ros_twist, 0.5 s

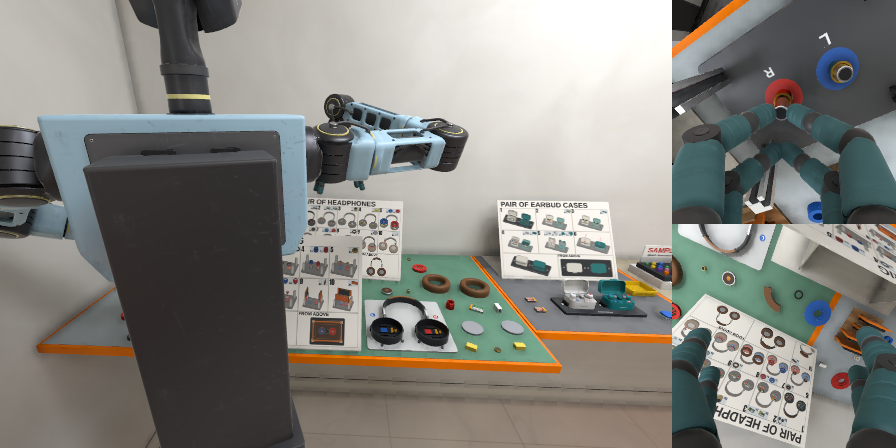R 332 -361 380, 0 0 -100, 0 100 0, 112, tips 19 -66 131, 19 66 131, -19 66 131, -19 -66 131. L 362 113 53, -4 -2 -100, 80 59 -5, 7, tips 19 9 130, 19 -14 130, -19 -7 131, -19 4 131. Base. Camera -500 -29 590, 88 -34 -35, -36 -93 0

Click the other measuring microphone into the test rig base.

right_twist: {linear: {x: 0.000, y: 0.000, z: 0.000}, angular: {x: 0.00, y: 0.00, z: 0.00}}
right_gripper: {position: 0.112}
right_thumb: {thumb_x: 0.000, thumb_y: 0.000, thumb_z: 0.000}
right_index: {index_x: 0.000, index_y: 0.000, index_z: 0.000}
right_middle: {middle_x: 0.000, middle_y: 0.000, middle_z: 0.000}
right_ring: {ring_x: 0.000, ring_y: 0.000, ring_z: 0.000}
left_twist: {linear: {x: 0.002, y: 0.001, z: -0.029}, angular: {x: 0.00, y: 0.00, z: 0.00}}
left_gripper: {position: 0.000}
left_thumb: {thumb_x: 0.000, thumb_y: 0.000, thumb_z: 0.000}
left_index: {index_x: 0.000, index_y: 0.000, index_z: 0.000}
left_middle: {middle_x: 0.000, middle_y: 0.000, middle_z: 0.000}
left_ring: {ring_x: 0.000, ring_y: 0.000, ring_z: 0.000}
cmd_vel: {linear: {x: 0.000, y: 0.000}, angular: {z: 0.000}}
